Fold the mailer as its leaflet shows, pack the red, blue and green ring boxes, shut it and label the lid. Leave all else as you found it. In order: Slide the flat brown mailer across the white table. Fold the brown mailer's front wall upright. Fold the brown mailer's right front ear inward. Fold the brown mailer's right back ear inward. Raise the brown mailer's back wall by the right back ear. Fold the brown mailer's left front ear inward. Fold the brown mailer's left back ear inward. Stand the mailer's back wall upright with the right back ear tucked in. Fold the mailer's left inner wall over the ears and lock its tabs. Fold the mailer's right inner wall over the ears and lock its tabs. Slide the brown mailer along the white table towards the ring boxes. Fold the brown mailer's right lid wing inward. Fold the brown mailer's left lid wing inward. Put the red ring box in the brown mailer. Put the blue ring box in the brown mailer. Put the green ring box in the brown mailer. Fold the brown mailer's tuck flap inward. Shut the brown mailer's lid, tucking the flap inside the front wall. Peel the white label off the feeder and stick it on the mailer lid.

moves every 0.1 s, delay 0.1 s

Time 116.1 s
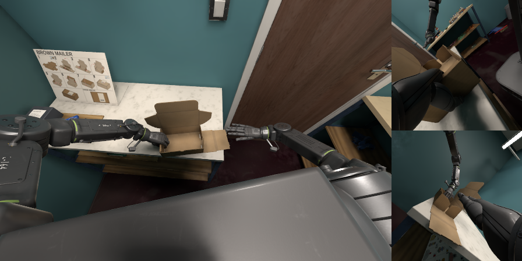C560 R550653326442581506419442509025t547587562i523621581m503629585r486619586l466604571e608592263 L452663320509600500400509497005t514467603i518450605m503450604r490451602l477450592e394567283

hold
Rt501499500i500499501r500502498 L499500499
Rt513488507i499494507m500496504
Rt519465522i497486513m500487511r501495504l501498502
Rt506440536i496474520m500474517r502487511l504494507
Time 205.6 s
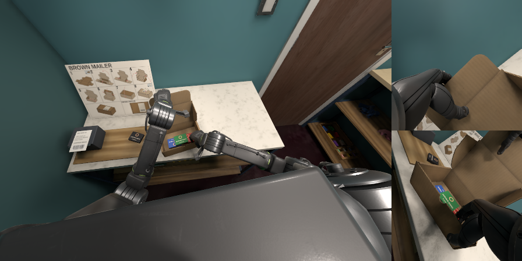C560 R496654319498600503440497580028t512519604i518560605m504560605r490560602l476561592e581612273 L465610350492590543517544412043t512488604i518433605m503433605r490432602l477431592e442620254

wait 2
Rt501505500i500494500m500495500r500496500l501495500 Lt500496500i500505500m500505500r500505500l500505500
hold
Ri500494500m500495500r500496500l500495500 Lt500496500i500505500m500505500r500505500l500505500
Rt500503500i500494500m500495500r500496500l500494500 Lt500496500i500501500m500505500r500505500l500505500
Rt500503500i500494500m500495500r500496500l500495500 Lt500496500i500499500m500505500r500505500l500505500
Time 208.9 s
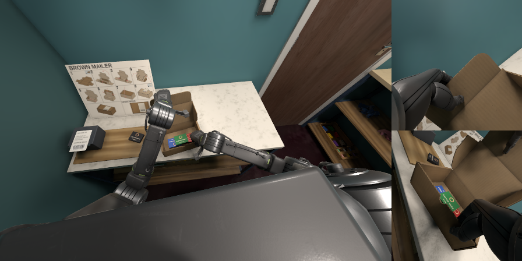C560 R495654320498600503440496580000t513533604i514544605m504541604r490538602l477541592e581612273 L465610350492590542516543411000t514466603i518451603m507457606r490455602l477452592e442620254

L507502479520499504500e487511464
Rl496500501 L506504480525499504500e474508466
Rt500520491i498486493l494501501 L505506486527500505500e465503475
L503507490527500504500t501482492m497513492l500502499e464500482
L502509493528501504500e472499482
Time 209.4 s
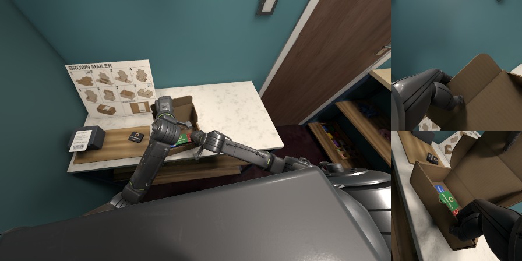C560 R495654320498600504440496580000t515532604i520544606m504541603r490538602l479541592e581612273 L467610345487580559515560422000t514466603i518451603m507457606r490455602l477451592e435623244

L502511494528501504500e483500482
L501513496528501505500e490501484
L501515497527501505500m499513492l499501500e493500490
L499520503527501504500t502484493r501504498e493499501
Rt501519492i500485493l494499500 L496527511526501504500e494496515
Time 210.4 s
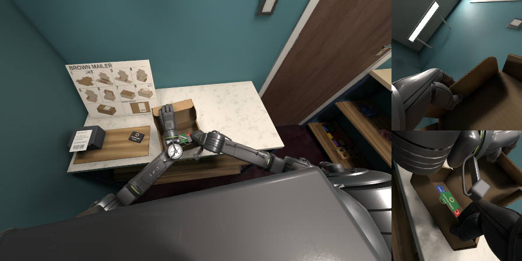C560 R495654320498600503440496580000t513533604i515544605m504541604r490538602l477542593e581612273 L466618348481524595504597477000t513463603i518450604m504453606r490453602l477452591e426622244

Lm501516491r500505498
Rt500518492i499485494l492500500 Lm500517490
R500500499500500500500
Lm500518489
R500500500i501484492
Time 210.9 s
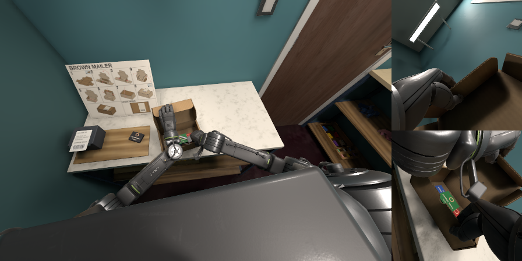C560 R495654320498600504440496580000t513533604i515544606m504541603r490538602l477542592e581612273 L466618348481523595504597477000t514463603i518451603m505453606r489453602l477452591e426622244

hold
Lt502487494m501517491
R500500499i499485493l492499500
hold
Ri498486494l491499500 Lm501518490
Rt499513495i498491496m500497498l496499500 L501503497
Rt499504499i499497499m500499500l498500500 L504500488498501499500
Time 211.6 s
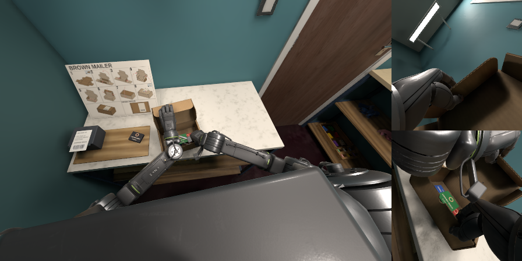C560 R496654320499600504440496580000t514532604i520544606m504541603r490538602l479543592e581612273 L466618348481523595504597477000t513463603i518451603m504453606r489453602l477452591e426622244

Rt499500500i499500500m500501500r500501500l499501500 L507498478496501498500
Rt499499500i499501500m500502500r500502500l499502500 L510497471494500498500
R500497498500499501500t499498500i500502500m500503500r500503500l500502500 L511498467494500498500t502487495m502517491
R502486499502497502500t500498499i500502499m500503500r500503500l500503500 L511501467i499503499
R508475500504493504500t500494500i500508499m500508501r500507500l498510500 L511504469
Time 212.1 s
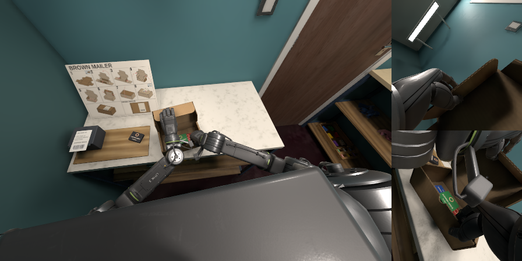C560 R496654320498600504440496580002t514530604i520547606m505543603r490540602l479544592e581612273 L469617341481527594505596473000t513464603i518451603m503453606r489453602l477452591e426623238

R522470506503488503500t499489500i499514499m500513501r500515500l497518500 L508505477498500499500m502518490r501503499
R536471511501483502500i498513499m499513502l498515500
R548476518499479499500t499494500i498507500m499509501
R553481522498477498500i499501500r500507500 L501503499
R548484528497476497500
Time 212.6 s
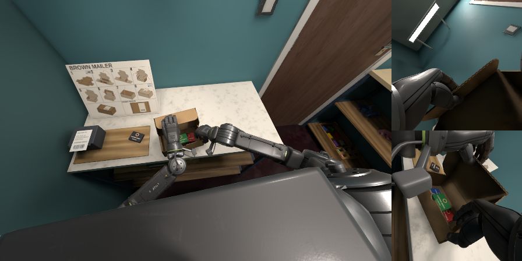C560 R504644323495600506428493569027t513520604i518561605m504557605r490555602l476561592e594602277 L471617333481529594505596471000t513465604i517452603m503453606r490454602l477452591e426623232

R537486532497476497500m500501500
R522487537498476498500i500499500
R509489541499476498500 Lt502486493i500500499m501519489
R500490543499475499500
R494491543499475499500 Lm501518490
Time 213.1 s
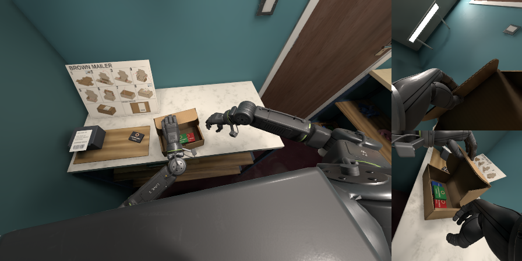C560 R518639335498600501409498542028t513519604i518560605m504559605r490559602l477562592e602585286 L471617333481529594505596471000t513465604i517452603m503453606r490454602l477452591e426623232

R489492543500474499500 Lt502486494i500501500m501516491r500502499
R483493542500474499500
R471497539500475499500
R457502534500477499500
R445507528501481499500
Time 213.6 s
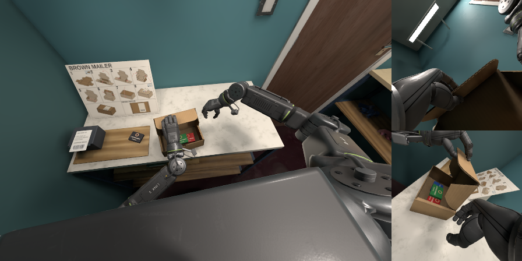C560 R514637352499600500400499509027t513519604i518559605m504559605r490559602l477562592e588586300 L471617333481529594505596471000t512465603i517452602m503453606r490454602l477452591e426623232

R437511522501484499500
R434513516501486500500
R432515509501487500500
R433517498501489500500
R438517489501492500500
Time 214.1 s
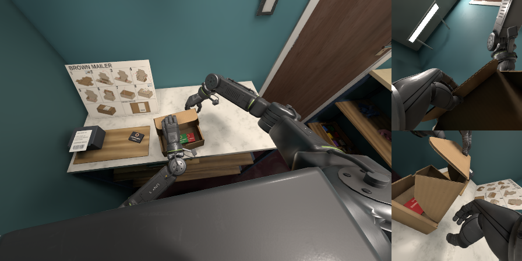C560 R491641361500600499401500485027t513519604i518559605m504559605r490559602l477562592e561588311 L472617332481529594505596471000t512465603i517452602m502453606r490454602l477452591e426623231

R456513487
hold
R491502496
hold
hold
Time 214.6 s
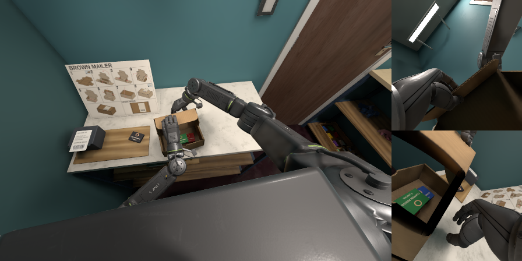C560 R475645358500600500402500478027t513519604i518559605m504559605r490559602l477562592e546589312 L472617332481529594505596471000t512465603i517452602m502453606r490454602l477452591e427623231

Lt503487494m502517490r500501500
hold
hold
hold
R501500500
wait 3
Rt500502500i500497500m500497500r500497500l500496500 L503506493501500499500
R499501498t500504500i500496500m500495500r500496500l500495500 L505510486503501500500
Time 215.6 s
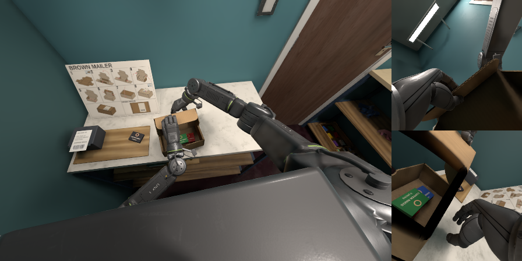C560 R475645358500600500402500478027t513519604i518559605m504559605r490559602l477562592e546589312 L471617332481529594505596471000t513465603i517452602m503454605r489454602l477452591e427623231

R494506493i500496500r500496500l500495500e498500500 L507513481504501500500
R488511486t500503500i500495500m500495500r500496500l500495500 L508516479504501500500
R486513482t500503500i500495500m500495500r500496500l500494500 L508518479503500500500
R487512481t500503500i500495500m500495500r500496500l500494500 L508519480503500500500m501517491
R491509483t500503500i500495500m500495500r500496500l500494500 L507521482503500500500
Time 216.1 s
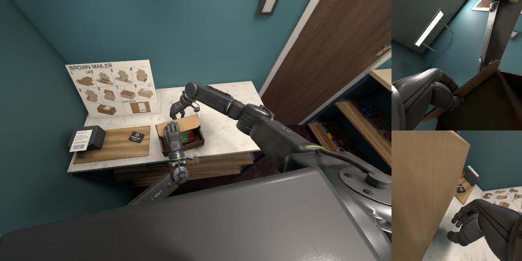C560 R472648355500600500402500478017t513523604i518553605m504553605r490554602l476554592e545590312 L474620326481524595504597477000t513465603i517452602m503453605r489454602l477452591e426623229

R495507485t500503500i500495500m500495500r500496500l500494500 L507521484503501500500
Rt500504500i500495500m500495500r500496500l500494500 L504516489
Ri500495500m500495500r500495500l500495500 L503510493m501518490
Rt500504500i500495500m500495500r500495500 Lm501516491
Rt500504501r500495500
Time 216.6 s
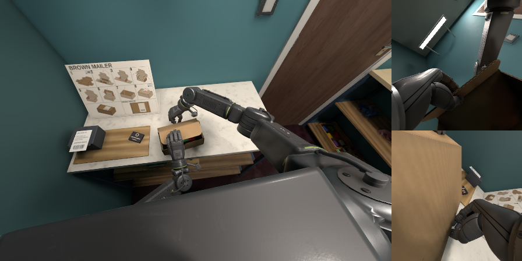C560 R469650350500600500402500479004t513529604i518546606m504544606r489547602l476545592e546592310 L476626319481519596503598481000t513466603i517453602m503453605r489454602l477452591e427624227

R502501497500499499500t500504500i500496499r500496500
R502501497t500505500
hold
Rt500507498i500493498m500498499 Lt502489496m502512494r500501500
Rt501515494i499489496m500496498 Lt501496499m501504498r500501500
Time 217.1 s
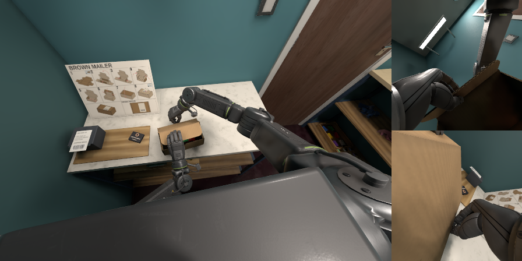C560 R469650350500600500402500478000t513534605i517545606m504542606r489542602l476544592e546592310 L476626319481519596503598481000t512466603i517453602m502453605r489454602l477452591e427624227

Rt502522489i499484493m500494496 Lt500501500i500499500m499500500r500499500l500499500
Rt501513494i499489496m500496498 Lt499502500i500498500m499499500r500499500l500498500
Rt501503499i501494498m500499500 Li500498500m499499500r500498500l500497500
Rt501499500i501496499m500501500 L499501500t500503500i500497501m500498500r500498500l500497500
Lt500508500i500493501m500494499r500492500l500493500
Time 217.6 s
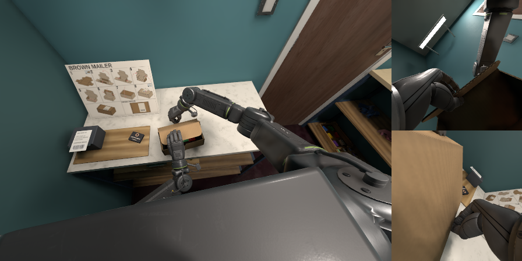C560 R469650350500600500402500478000t512538603i517544606m503540605r489542602l476544592e546592310 L476626319481520596503598481005t512468604i517451603m502450606r489451603l478450591e427624226

Lt500514501i500483502m500487499r500486500l499489500
Rt500502499m500499500 Lt500518501i501475501m500481498r500481499l499487501
Li501483501m501483498r501486499l500487500
Li501493500m502488498r501494499l500491500
Li500502501m502499501
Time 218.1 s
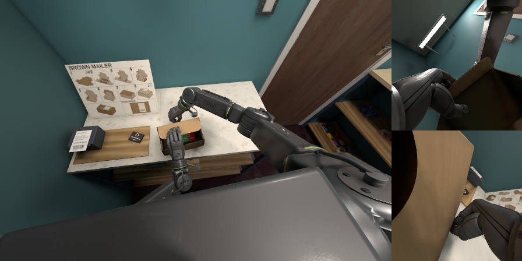C560 R470651349501600500403501478000t512535604i518543606m503540605r489542602l476544592e546592310 L476627319481520596504598480046t512486605i518427605m502429604r490431602l477434592e427624226

L501499498499500500500i500504501m501504502r500502500
L504494495494500499500i500504500m500506501r500503500
L507489492487501497500i500504500
L510483488482501496500m500503500
L510479486480500496500
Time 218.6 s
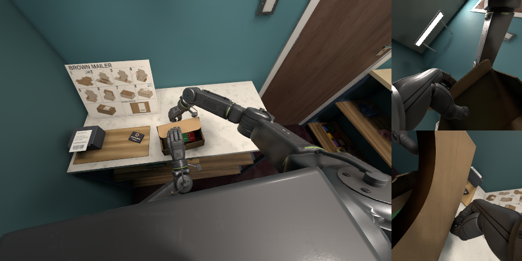C560 R470651349501600500403501478000t512535604i518543606m503540605r489542602l476544592e546592310 L477625318482528594505596472044t512488605i518432605m504432605r490433602l477431592e427624224

L510476485480498496500r500499500
L508473487480497496500
L506470492479497496500
L503467498479497495500
L501465503479497495500
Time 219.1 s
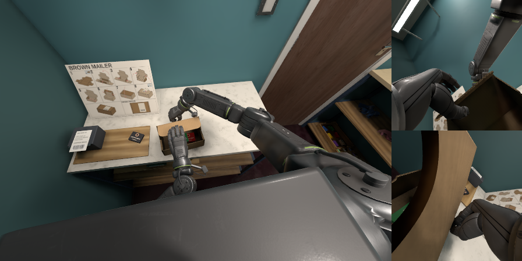C560 R470651349501600500403501478000t512535604i518543606m503540605r489542602l476544592e546592310 L480616314482555582512584447043t512488605i518433606m504433605r490432602l477431592e434624214

L500466506481497496500
L500475504486499497500
L500485502
hold
hold
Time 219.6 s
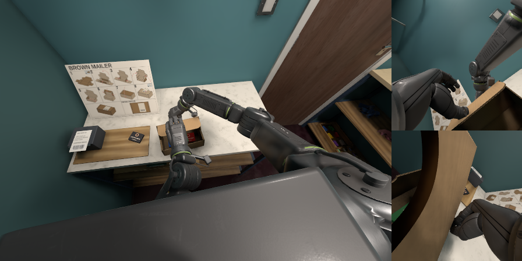C560 R469651349501600500403501478000t512535604i518543606m503540605r489542602l476544592e546592310 L480607315484571568517570431043t512488605i518433606m504433605r490432602l477431592e448624215

hold
Rt500503499
L499500500499499500500
Ri500497499 L497502508492500499500
L494505516485500497500e509502528
L493506523479501495500e504503546
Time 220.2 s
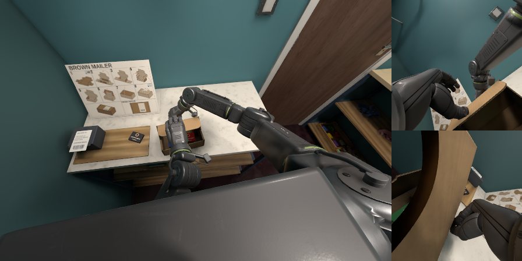C560 R470651349501600500403501478000t512535604i518542606m503540605r489542602l476544592e546592310 L480607316484574565518567428043t512488605i518433606m504433605r490432602l477431592e449624216

L493508524476502494500e497502556
L494514520478502495500e495500546
L496520513483502496500e497499526
L498525504e501500503
L500526498495501499500e501501489
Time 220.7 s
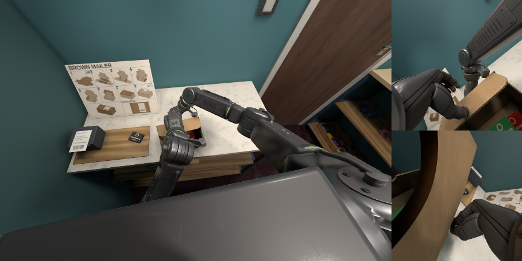C560 R470651349501600500403501478000t512535604i518542606m503540605r489542602l476544592e546592309 L478613323490590542520544412043t512488605i518433606m504433605r490432602l477431592e450625231

Rt501504500i499497499 L500528495t501501500e498501484
L500528496e494501486
L499528500
L498527504
Rt500502499i500498499m501500500 L497522511
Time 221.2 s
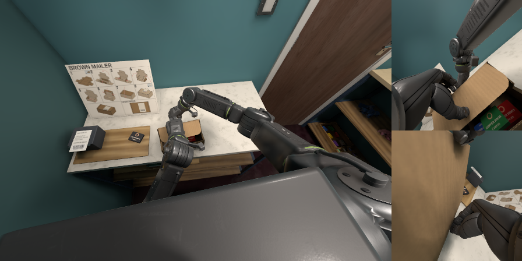C560 R470651349500600500403501478000t512535604i517543606m503540605r489542602l476544592e546593310 L478624323491591540519541411045t513490605i518432606m504433605r490432602l477431592e448625227

L495517515t500498500e489500512
L496510514e489500514
Rt500503498 Lt500497500
Rt501504498i500498499
Lt500497500
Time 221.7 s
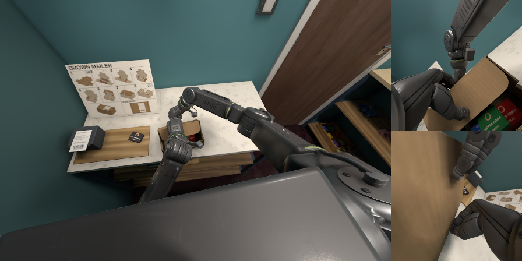C560 R470651349500600500403501478000t512534604i518541605m504541605r489542602l476544592e546592310 L477629327491591540519541411045t513490604i518433606m504433605r490432602l477431592e445625230

Ri500499500 Lt500497500
Rt500504499
L499500500499500499500
L498499503493500498500t500497500
L498498504488500497500
L500504500488500497500
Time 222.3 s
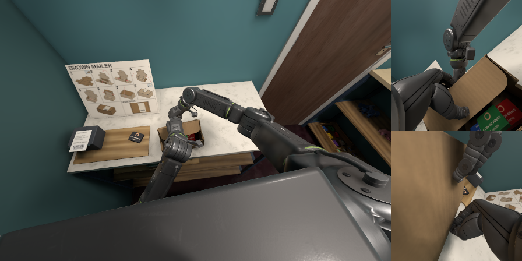C560 R470651350500600500403500478000t512535604i518542605m504541605r489542602l476544592e546592310 L476629328492593537520537409043t513488604i518433606m504433605r490432602l477431592e445625231

L502512494491500498500t499498500
L503518489
Rt500503499 L503521487499500500500
L503521488503500501500
L503521488506500502500
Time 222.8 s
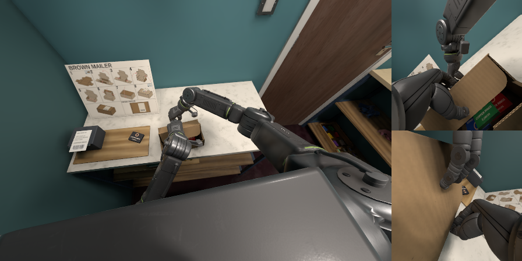C560 R470651349500600500403500478000t512535604i518542606m504541605r489542602l476544592e546592310 L477634325494596528521528406046t513490605i518431605m504432605r490432602l477431592e447625231

L503520488511500503500i500501500r500502500l500502500
L503519487514500503500t501490499i500504500m500502500r500505500l500505500
L503513490512500502500l500504500
L502508493508501501500
Lm500504499r500501500
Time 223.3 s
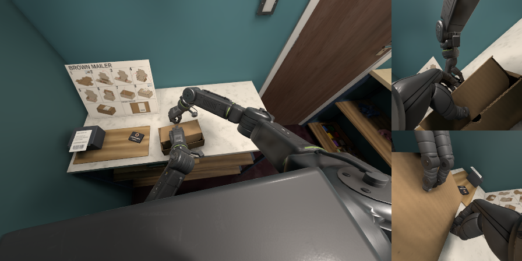C560 R470651349500600500403500478000t512535604i518542606m504541605r489542602l476544592e546592310 L478640322490591541520542411046t513489604i518431606m504431605r490434602l477435592e444625222

Li500505499
Lt500493499
hold
L501500498t500493500
L504502495
L507503491
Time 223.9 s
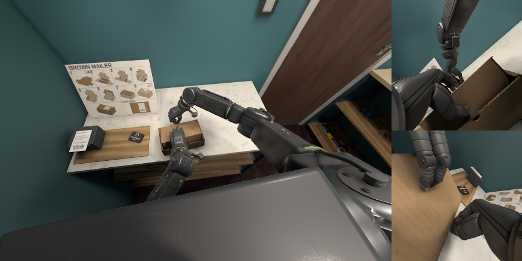C560 R470651349501600500403501478000t512535604i518542606m504541605r489542602l476544592e546592310 L478641321491590543519544412045t513488604i518432605m504431605r490434602l477435592e443625221

L508505490496500499500
L507505491491500498500t500494499i500503500m500502500
L504505494485499497500t500496499i500502500
L503505496482500496500t500498499e510500514
L502507496481500496500t500501500i500501500m500502500
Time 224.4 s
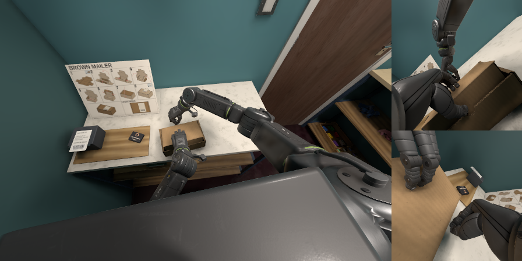C560 R470651349501600500403501478000t512535604i518542606m504541605r489542602l476544592e546593310 L481643318492594534520535409041t513485604i518432605m503431605r490435602l477435592e446625220

L502509496482501496500
L502512496486500497500t500503500r500497500l500496500
L501513497490500498500t500503500m500503500
L500511497
Lm500504500
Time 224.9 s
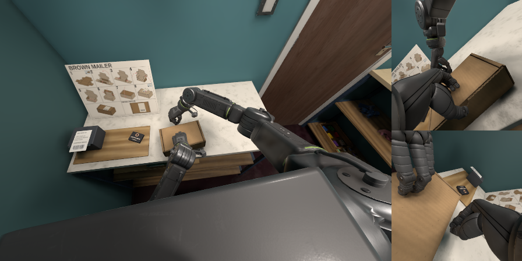C560 R470651349500600500403500478000t512535604i518542606m504541605r489542602l476544592e546593310 L481647317497599515521515403044t512488604i518433605m503431605r490433602l477432592e449625224

hold
Lm500504500
L500500499500500500500
Lm500505500
hold
Lm500505500
L500500499
hold
L499501499
Lm500502500
hold
L499501499m500501500
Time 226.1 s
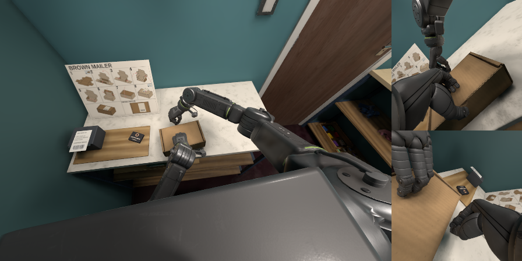C560 R470651349500600500403500478000t512535604i518542606m504541605r489542602l476544592e546593310 L481648317497599514521514403043t512489604i518433605m503434605r490432602l477431592e449625224

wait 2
R501489505t500502499i500499500m500501500r500501500l500501500 L486487498501500500500
R505479510500501500500t500495500i501506501m499507501r500507501l499506501 L472473496502500500500m500500501
R519471510500505501500t500485501i501517501m499515501r500515501l499513501 L454468494504500501500m500499500
R534470506500509503500t500480500i501518500m500518500r500518500l499518500 L441473491506500501500m500498500
R548471500500512504500i500517500m500512499r500512499l501513499 L432480490507500502500
R556473496500514504500t500491500i499510499m500510500r500509499 L428483490507500502500e456493472
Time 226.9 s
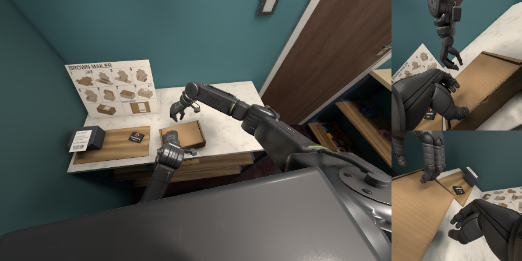C560 R474644352500600500402500482018t512523604i519554607m503554606r489555603l475555593e552590311 L470640315497598517521517404043t512489604i518433605m503434605r490432602l477431592e442625222

R559474494499515505500m500506500r500505500l501506499 L427483490507500502500e456490470
R559475492499516506500 L426484489508500502500
R558475489499517509500i500500499l500503500 L426485489508500502500
R556475487500517511500t500501500 L426486488508500502500
R553475484501517513500e564486462 L426488486509500503500
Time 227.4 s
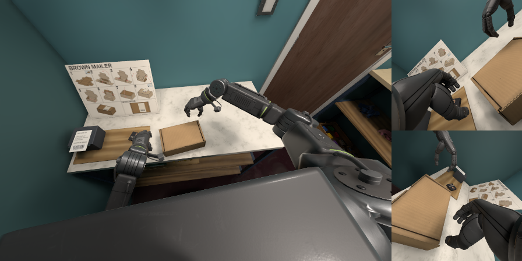C560 R496634351492600501400492502037t512514604i518564606m503564605r489564602l477566592e578589304 L441634312495596527520527406044t512489604i518433605m503433605r490432602l477431592e423621210

R549477484501515514500 L427489484509499503500
R535483487501511511500 L427490482510499503500
L427491482510499503500
R507496496 L427492482510499503500
L426493482510499503500
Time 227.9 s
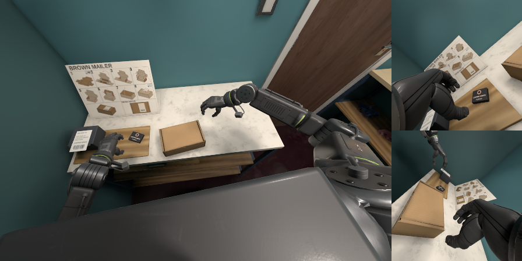C560 R512626346477597505405476520036t512515604i518563605m503564605r489564602l477566592e598585291 L412630307492592538519539410044t512489604i518433605m503433605r490432602l477431592e404607196

L426493482510499503500
L426492481511499503500
L427492481511499503500
L427492481510499502500
L427493482510499502500
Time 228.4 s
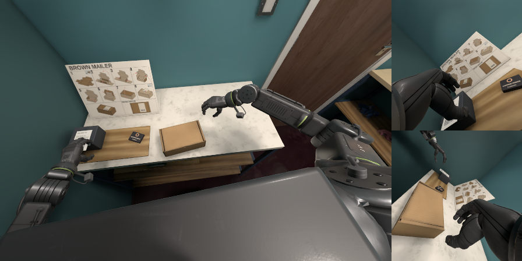C560 R513626346476597505405476520036t512515604i518563605m503564605r489564602l477566592e599584290 L383627300489586550519552416044t512489604i518433605m503433605r490432602l477431592e395591185

L430493483510499502500
L449494487
L471496492504499502500
hold
hold
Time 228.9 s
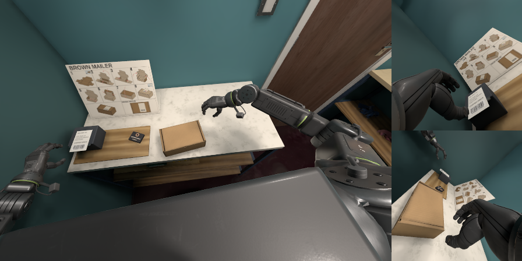C560 R513626346476597505405476520036t512515604i518563605m503564605r489564602l477566592e600584291 L360624295487579560518561423044t512489604i518433605m503433605r490432602l477431592e389580184

hold
hold
hold
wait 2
L502500499
hold
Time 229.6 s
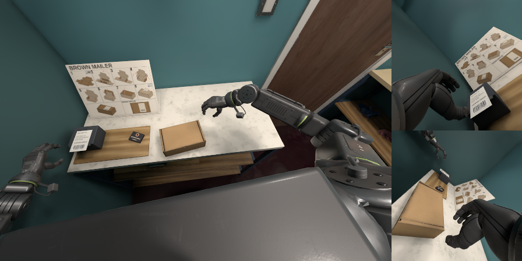C560 R513626346476597505405476520036t512515604i518563605m503564605r489564602l477566592e599584291 L359624295486579560518561423044t512489604i518433605m503433605r490432602l477431592e389581184

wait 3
Li499499501
Lt500505501i499493501m500508498r500505499l500501500
Lt500513501i497486501m501522484r500519490l502514498
Lt500518500i496482499m501528468r501533470l504530487
Lt500517498i496485497m501521463r502527462l505534468
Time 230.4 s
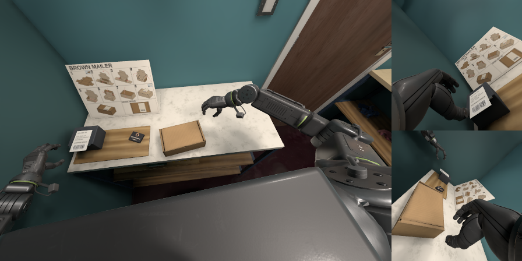C560 R513626346476597505405476520036t512515604i518563605m503564605r489564602l477566592e599584291 L359624295486579560518561423047t512494605i517426606m504442601r490439600l478434592e389581183

Li498492498m501509473r502514465l503521464
Lr501503481l501506473
Ll500500487
Lr500500497
L500505499504500501500t500490501i499505501m500500499l500500497
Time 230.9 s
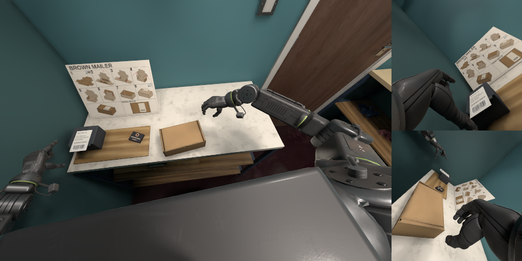C560 R513626346476597505405476520036t512515604i518563605m503564605r489564602l477566592e599584291 L359624295486579560518561423061t512510603i513411604m505463563r492467557l482467553e389581183

L499517499510500504500t500484501i499511501
L499529499516501506500t500484501i499511501
L500537500520501507500t500487500i500513500
L500540501521502508500t500487500i500513500
L500541503521502508500t500492500i500512500
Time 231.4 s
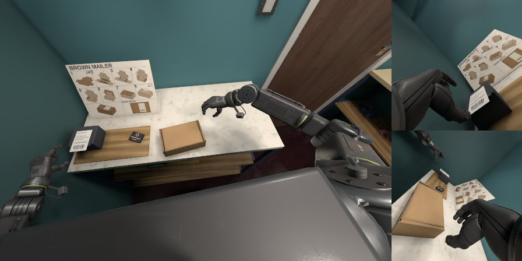C560 R513626346477597505405476520036t512515604i518563605m503564605r489564602l477566592e599584291 L358631295483569570514572432038t512494604i512424605m505463562r492466556l482467550e395591185

L499537508518501507500t500495500i500510500
L498530515513501505500t500498500i500505500
L497520521i500504500
L496513523503500501500t500497500
L495507523501500500500t501496500i501505500
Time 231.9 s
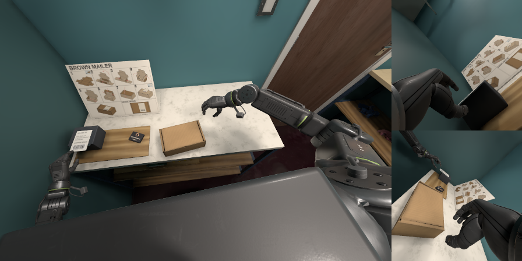C560 R513626346477597505405476520036t512515604i518563605m503564605r489564602l477566592e599584291 L357644300479550584506586450023t512485604i512437605m505463562r492466556l482467550e402606198

L495504522t501484497i502516496m500500498r500500498l501500499
L496501518t500497500i500503500m500501500r499500500l501500500
Lt500502501i499496501m500500501r500500501
Lr500500501
hold
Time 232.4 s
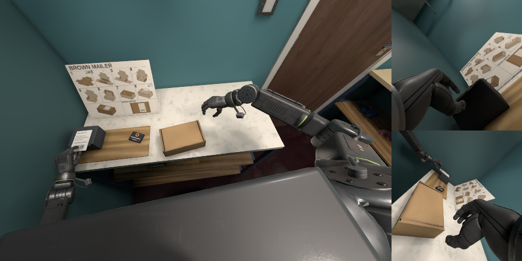C560 R513626346477597505405476520036t512515604i518563605m503564605r489564602l477566592e599584290 L356646308479549584506587451012t513478604i513444605m505464562r491466555l482467550e400609206

L500499499t500502500i500498500
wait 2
Lt500493500i500506500
Lt500494500
Lt500494500i500506500
Lt500495500i500507500
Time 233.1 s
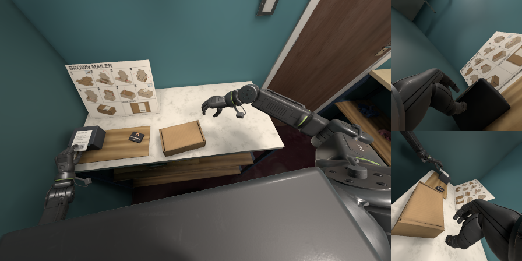C560 R513626346476597505405476520036t512515604i518563605m503564605r489564602l477566592e599584290 L355646308479550584506587450013t513478605i513443606m505463563r492466556l482467550e400609207

Lt500495500i500506500
Lt500495500i501507500
Lt500495500i501507500
Lt500495500i501507500
Lt500494500i501507499
